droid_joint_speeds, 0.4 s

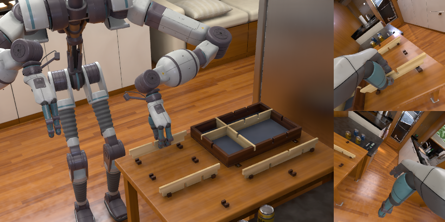R joints 72 56 -33 128 -128 96 -131, 643 -261 281, 0 0 -100, 100 0 0, 119, tips 21 -14 152, 30 130 154, 6 130 155. L joints 83 52 -80 125 25 -82 83, 637 149 58, 5 1 -100, -99 -12 -5, 3, tips 22 -44 153, 30 -67 154, 6 -68 155. Torso joints 464. Base. Camera 2075 -434 1123, -79 34 -51, 41 91 -3

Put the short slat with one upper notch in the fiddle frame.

[0.01, 0.00, 0.00, 0.00, 0.00, 0.01, 0.00, 0.00, 0.000, 0.000, 0.000, 0.000, 0.000, 0.000, 0.000, 0.000, 0.000, 0.13, 0.14, 0.09, 0.09, 0.18, -0.21, 0.14, 1.00, 0.000, 0.000, 0.000, 0.000, 0.000, 0.000, 0.000, 0.000, 0.000, -0.001, 0.000, 0.000, 0.000]
